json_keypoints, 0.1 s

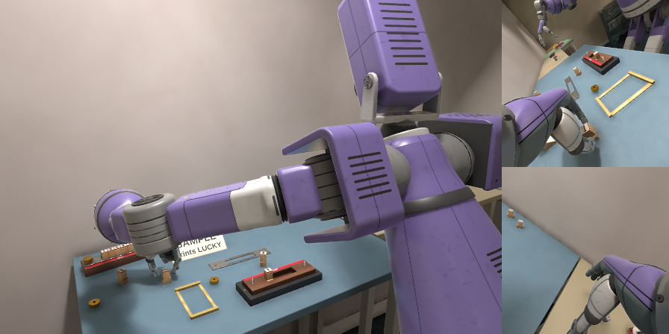R 450 -351 184, 0 0 -100, 100 0 0, 96, tips 15 -12 123, 21 106 124, 4 106 125, -13 107 122. L 489 379 35, 0 0 -100, 8 100 0, 16, tips 15 -25 124, 15 -68 125, 6 -43 74, -10 -40 66. Base. Camera -358 575 561, 85 -46 -27, -48 -88 -1
{"right": {"points": [450.0, -350.7, 304.5, 392.3, -350.7, 184.3, 508.3, -350.6, 184.6], "thumb": [15.0, -12.0, 123.1], "index": [21.1, 105.7, 124.2], "middle": [4.0, 106.3, 125.3], "ring": [-12.5, 106.7, 121.6]}, "left": {"points": [490.0, 379.1, 154.5, 490.9, 397.1, 34.5, 488.1, 361.5, 34.5], "thumb": [15.2, -24.7, 124.0], "index": [15.2, -67.6, 125.5], "middle": [6.3, -43.1, 74.3], "ring": [-9.7, -40.1, 66.2]}, "base": [0.0, 0.0, 0.000]}

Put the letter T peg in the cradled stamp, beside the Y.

{"right": {"points": [450.3, -350.6, 304.5, 392.3, -350.6, 184.5, 508.3, -350.5, 184.5]}, "left": {"points": [490.1, 379.2, 154.8, 490.7, 394.7, 34.8, 488.4, 364.2, 34.8], "thumb": [15.2, -27.9, 124.0], "index": [15.2, -62.6, 125.5], "middle": [5.4, -43.3, 74.1], "ring": [-9.7, -40.2, 65.5]}}
